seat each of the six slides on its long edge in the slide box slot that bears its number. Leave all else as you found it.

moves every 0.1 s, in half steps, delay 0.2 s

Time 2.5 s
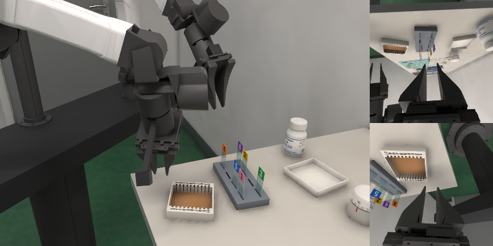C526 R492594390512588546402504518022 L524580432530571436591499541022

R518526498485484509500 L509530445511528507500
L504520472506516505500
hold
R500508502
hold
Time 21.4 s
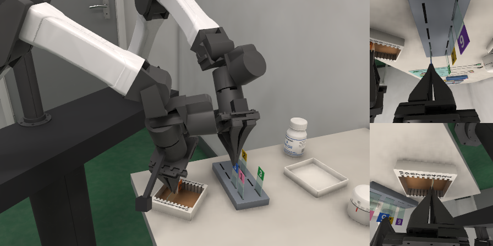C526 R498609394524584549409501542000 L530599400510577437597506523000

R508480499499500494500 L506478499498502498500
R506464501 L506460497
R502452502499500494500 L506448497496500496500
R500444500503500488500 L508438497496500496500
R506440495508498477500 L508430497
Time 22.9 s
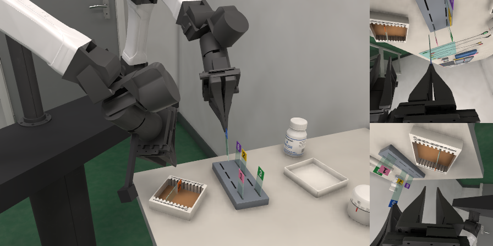C526 R495589394549562561413528541022 L524578403507563423600491501000

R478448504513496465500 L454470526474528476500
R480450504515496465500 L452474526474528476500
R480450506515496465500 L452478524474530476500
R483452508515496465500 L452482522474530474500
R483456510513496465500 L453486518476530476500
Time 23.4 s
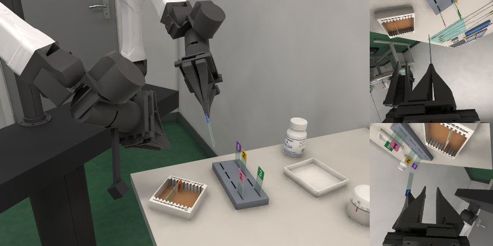C526 R491578395560542568421544542022 L514573408499548412595473484000

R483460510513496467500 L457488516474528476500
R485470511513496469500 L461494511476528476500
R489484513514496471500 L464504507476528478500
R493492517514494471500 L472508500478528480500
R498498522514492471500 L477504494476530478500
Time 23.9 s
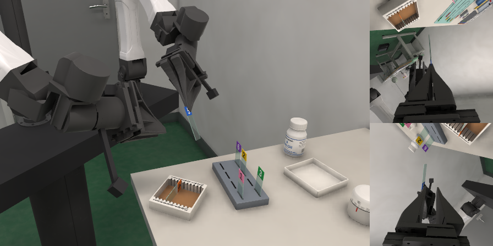C526 R488571396566520572432557546022 L504571411485533407584454470000

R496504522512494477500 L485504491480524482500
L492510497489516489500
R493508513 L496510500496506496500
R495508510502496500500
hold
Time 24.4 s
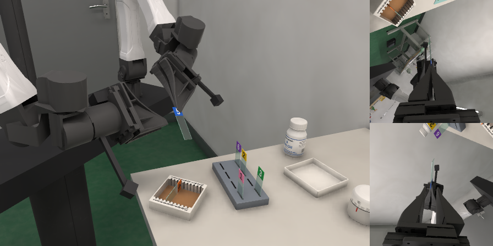C526 R488568400566500575444566549022 L499571410472523407570439464000

hold
R506510501500486504500
R516514499498474504500
R528514504498466502500
R537514507498464502500
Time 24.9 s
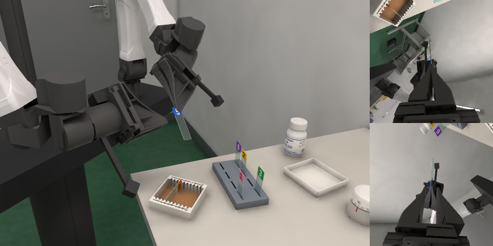C526 R488569400564500577443567548022 L499571410472522407570438464000

R538516519500470502500
R536518527500476502494
R528516522500488502500
R522510518
R511508513500498502500
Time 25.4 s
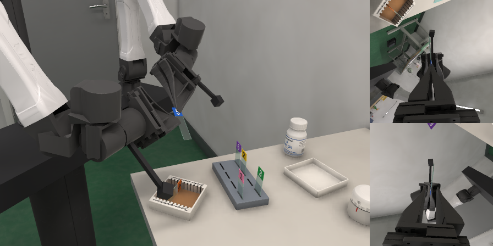C526 R494571403545501589433567533022 L499571410472522407570438464000

hold
R506506503
R506506501500500500484
hold
hold
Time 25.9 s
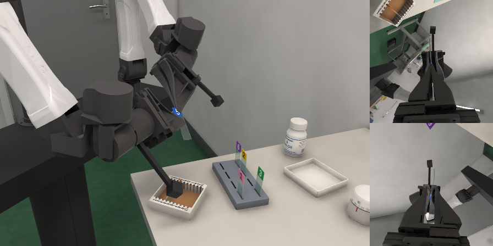C526 R496572405543501590432566532016 L499571410472522407570438464000

hold
L498510502500502502522
hold
hold
L500508504
R508498497496502504500 L507500507505494506500
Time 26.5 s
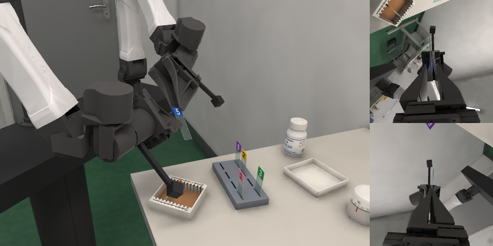C526 R496572405543501590432566532000 L499571410471522407569438464022

R509488491489508511500 L519488516511480511500
R509482487482512520500 L530482525520470518500
R505478484476514522500 L538480527522466520500
R505484484476514524500 L546490524522468520500
R505494484476514526500 L550510522522470522500
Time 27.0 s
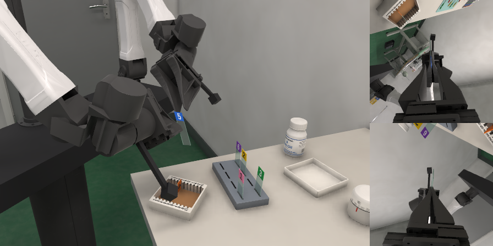C526 R497573403547511588427561531000 L502572413479528406578447467022

R505510484477512530500 L554520523524468526500
R506526481477512534500 L562526521526468526500
R507532483475512534500 L568532520527466528500
R509538483475514534500 L570536520527466528500
R507542485477514536500 L568538518527466528500
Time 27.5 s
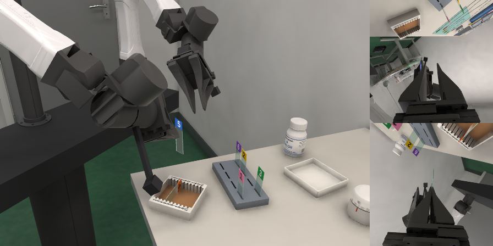C526 R497576399549537579417547529000 L512574418494542409592467479022

R505544486477516540500 L567536514527466528500
R505544486477516540500 L565536512526468526500
R505542488477514538500 L563536511526468526500
R505540490477514536500 L559538509526468526500
R505542490477514534500 L555540505526466526500
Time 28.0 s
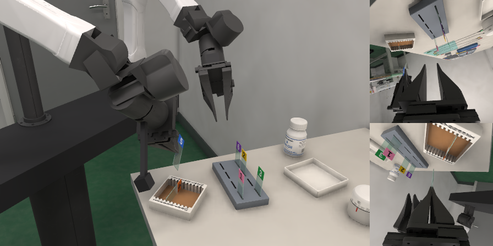C526 R498584396544562565410529532000 L526582421505558419599488497022

R505544492475514536500 L544540500526468526500
R505546492475514536500 L530540495524472524500
R505546492477512534500 L518534494520480518500
R503546494479512532500
R502538496484510525500 L504512496
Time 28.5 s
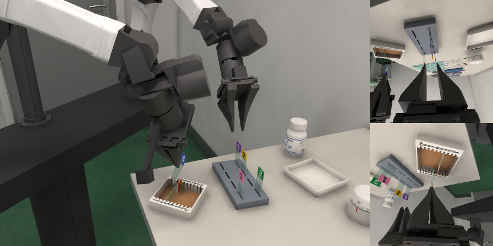C526 R500592394531582549408513538000 L534589421509573432598504518022

R500526500
hold
hold
hold
R496526502499502506500
R494542505497502508500
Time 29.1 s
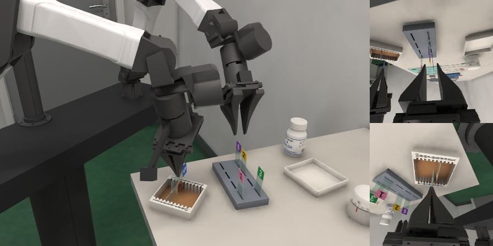C526 R500597393524588540409505542000 L535591421510575434598506521022

R495546506
R493542507497502506500
R490536505
R492532503499502506500
hold
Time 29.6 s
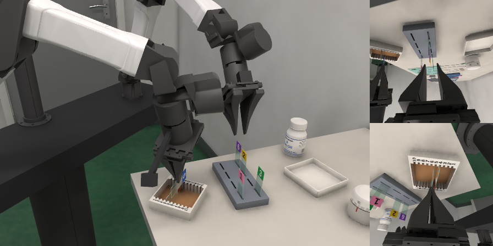C526 R500602394522589539409504542000 L535591421510575434598506521022

R494522503
hold
hold
R494524503499500506500 L496526496504498502500
R494530501 L494546497
R498534500501500506500 L492554497506498501500
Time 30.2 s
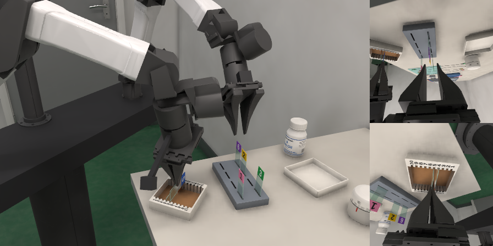C526 R499603394521590539410503543000 L535591421510575434598506521022

R504532502 L490554499506498501495
R504532504 L492542499
R506528501500500502500 L492532501
L494524501
R504518502
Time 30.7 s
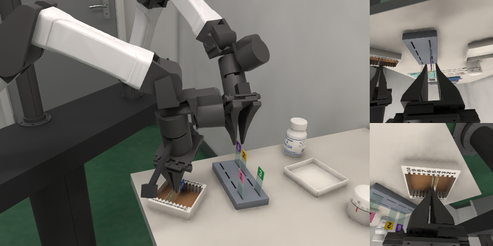C526 R499609394518590539410500543000 L535598420510576436597505522017

hold
L494516501502500502483
hold
hold
hold
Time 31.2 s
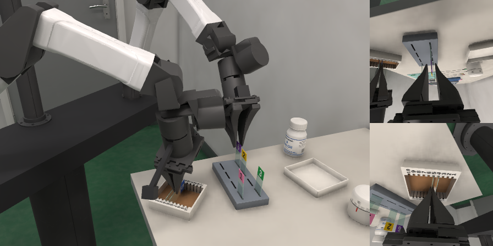C526 R499609394519590539410500543000 L535599420511576436597505522003

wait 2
R504518502500500502510
R504518502500500502507
R504504502500500498500 L496502498
R506478501499500494500 L500480496500500498500
R504462502 L502462496498500498500
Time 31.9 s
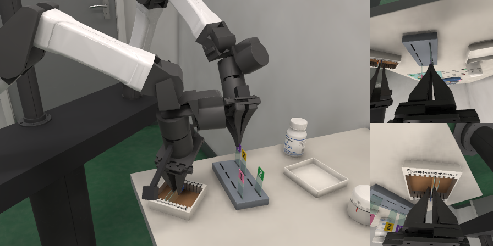C526 R499609394518590539410500543004 L535599420511576436597505522000

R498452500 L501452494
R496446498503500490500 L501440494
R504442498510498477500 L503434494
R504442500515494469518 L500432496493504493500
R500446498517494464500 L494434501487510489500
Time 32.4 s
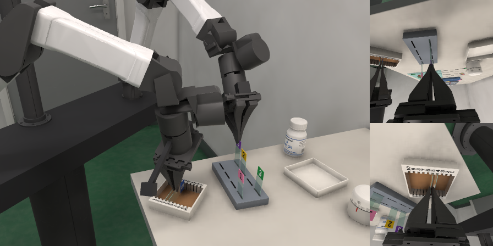C526 R499605393519590539410501543004 L535595420510577437597505522000

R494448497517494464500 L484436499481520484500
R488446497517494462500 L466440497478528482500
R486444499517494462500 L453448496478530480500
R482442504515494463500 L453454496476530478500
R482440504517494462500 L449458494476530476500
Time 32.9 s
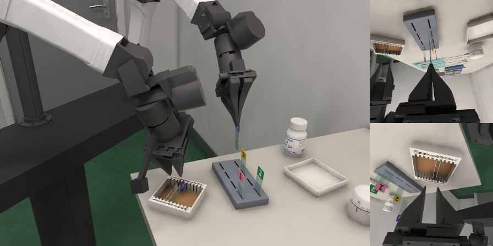C526 R498595393537578550410517541022 L532583419510570429599499513000

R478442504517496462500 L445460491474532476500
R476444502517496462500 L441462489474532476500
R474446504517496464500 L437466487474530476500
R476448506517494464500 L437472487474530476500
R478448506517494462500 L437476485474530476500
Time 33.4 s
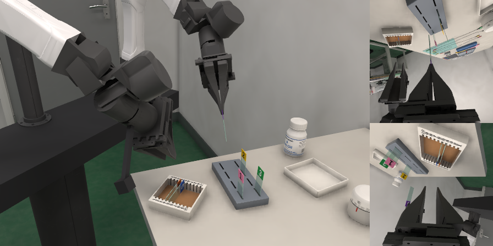C526 R494584394554560559416535541022 L522575419503556417598484493000

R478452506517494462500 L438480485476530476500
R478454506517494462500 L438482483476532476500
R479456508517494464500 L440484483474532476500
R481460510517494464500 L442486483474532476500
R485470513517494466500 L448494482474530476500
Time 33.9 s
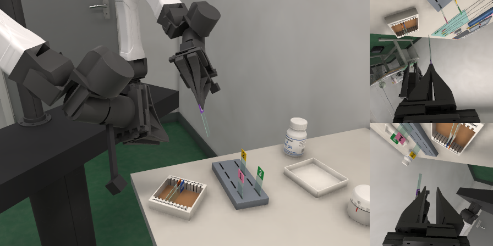C526 R490575395564537568425550543022 L510571416493541409591466477000

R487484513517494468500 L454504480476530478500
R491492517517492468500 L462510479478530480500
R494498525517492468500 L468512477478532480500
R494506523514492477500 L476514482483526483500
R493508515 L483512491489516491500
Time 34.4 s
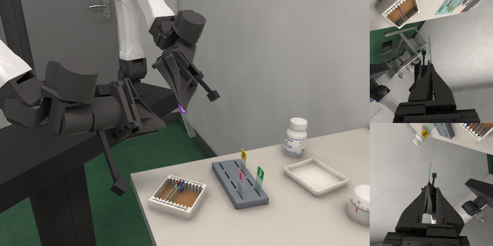C526 R488569398567511574438562547022 L500571412478527406578447467000

R493506511
hold
L494508499
R501510506500490502500
R510512501500480504500
